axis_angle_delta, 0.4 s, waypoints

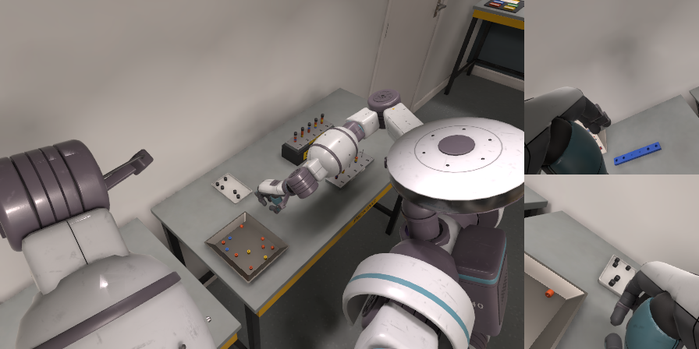R 612 -156 59, 9 -2 -100, 98 -16 9, 4, tips 24 41 133, 27 76 136, 9 55 92. L 502 515 674, 0 0 -100, -100 0 0, 119, tips 21 14 152, 30 -130 154, 6 -130 154. Base. Camera 100 610 1130, 41 -59 -70, -83 -56 -2

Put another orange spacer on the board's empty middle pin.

right position: 0.0 16.4 -2.1; rotation: -0.01 -0.01 1.00 5.5; gripper: 0.3; thumb: 0.0 0.0 0.0; index: 0.0 0.0 0.0; middle: 0.0 0.0 0.0
left position: 0.0 0.0 0.0; rotation: -0.84 -0.53 -0.10 0.1
base: 0.0 0.0 0.0
